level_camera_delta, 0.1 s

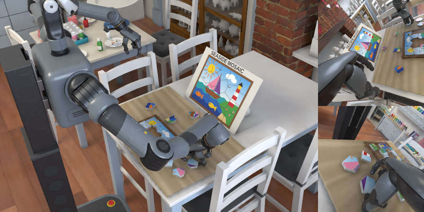R 86 1145 1129, -2 100 1, -84 -3 54, 34, tips 17 12 111, 27 80 112, 6 44 75, -13 40 67. L -184 885 1684, -1 100 0, -96 0 29, 30, tips 16 -15 124, 26 -78 125, 6 -44 75, -13 -40 66. Base. Camera 1903, -3 59 80, 100 6 0

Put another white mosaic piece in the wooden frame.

R500508500500500500501t500500500i500500500m500500500r500500500 L500500500t500500500i500500500m500500500r500500500 B500500500
